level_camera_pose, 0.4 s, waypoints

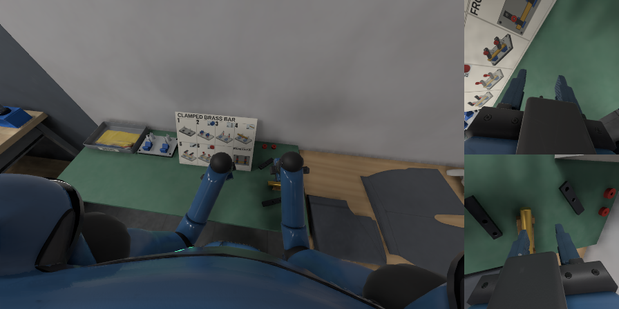R 212 664 358, 3 95 30, -7 -30 95, 46. L -26 658 363, 4 94 35, 29 32 -90, 51. Base. Head 9 54. Camera 1621, 0 81 58, 100 0 0
R553666340503595530493470595046 L493664341504594535529532410051 B500500500 E500500

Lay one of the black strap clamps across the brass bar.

R554673366501600509452492587046 L494665341
